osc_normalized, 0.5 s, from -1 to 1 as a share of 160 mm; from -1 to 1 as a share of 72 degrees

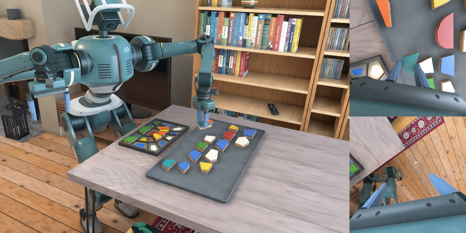R 260 -362 207, 0 0 -100, 0 -100 0, 110. L 462 238 64, 1 0 -100, 98 -17 1, 34. Base. Camera 1280 -700 621, -67 63 -39, 67 74 2

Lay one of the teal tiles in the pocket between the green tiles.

[0.000, 0.000, 0.000, 0.000, 0.000, 0.000, -1.00, -0.373, -0.524, -0.002, 0.009, -0.001, -0.720, 0.56, 0.000, 0.000, 0.000]
